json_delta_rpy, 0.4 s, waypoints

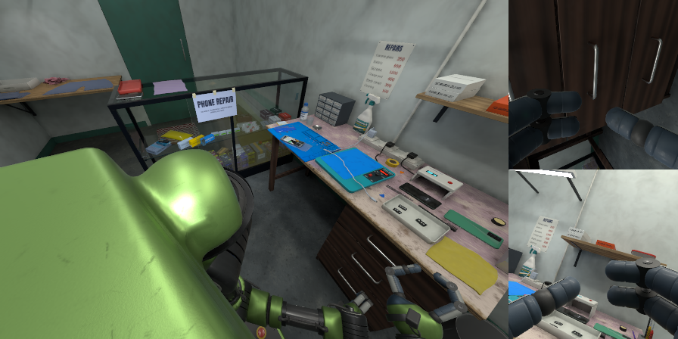R 497 -16 841, 82 32 48, 12 -91 41, 20, tips 0 -19 129, 12 18 131, -12 18 131. L 498 1 474, 88 5 -48, -48 10 -87, 19, tips 0 19 129, 12 -18 131, -12 -18 131. Base. Head 59 41. Camera 72 73 1280, 39 64 -66, 86 -52 0

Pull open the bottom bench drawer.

{"right": {"position": {"x": 2.2, "y": -1.0, "z": -1.2}, "rotation": {"roll": 0.0, "pitch": 0.1, "yaw": 0.1}, "thumb": {"thumb_x": 0.0, "thumb_y": -0.1, "thumb_z": -0.1}, "index": {"index_x": 0.0, "index_y": 0.1, "index_z": -0.1}, "middle": {"middle_x": 0.0, "middle_y": 0.1, "middle_z": -0.1}}, "left": {"position": {"x": 1.4, "y": -0.6, "z": -1.2}, "rotation": {"roll": 0.1, "pitch": 0.2, "yaw": 0.0}, "thumb": {"thumb_x": 0.0, "thumb_y": 0.0, "thumb_z": -0.1}, "index": {"index_x": 0.0, "index_y": -0.1, "index_z": -0.1}, "middle": {"middle_x": 0.0, "middle_y": 0.2, "middle_z": 0.0}}, "base": {"forward": -7.3, "left": 3.2, "turn_left": 0.6}}
